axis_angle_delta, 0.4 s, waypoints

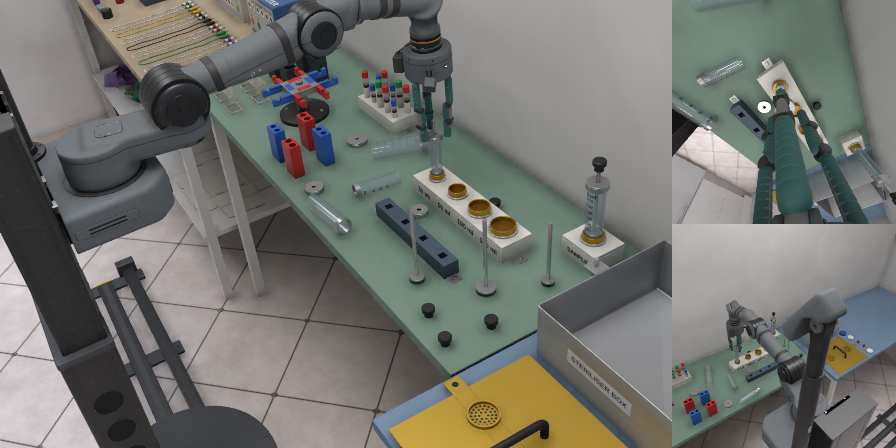R 742 -43 171, 2 0 -100, 98 19 2, 43. Base. Camera -52 -1293 1069, 31 73 -60, 87 -48 -13

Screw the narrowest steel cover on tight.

position: 0.0 0.0 0.0; rotation: 0.16 0.11 -0.98 0.1; gripper: 0.3
base: 0.0 0.0 0.0
